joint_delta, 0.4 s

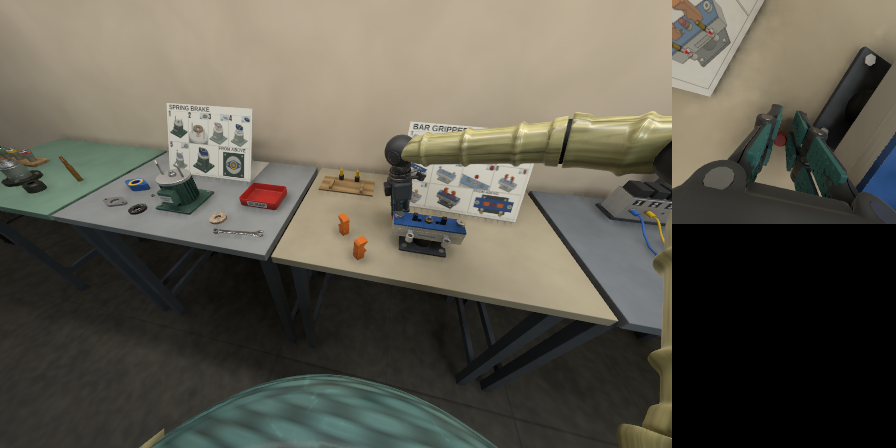R joints 114 24 62 97 -76 -79 -40, 769 -49 38, 5 -17 -98, -97 -26 -1, 17. Torso joints 536. Base. Camera 133 20 531, 72 18 -67, 24 -97 0

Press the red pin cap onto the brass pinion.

R544529542508535452377483 B500500500
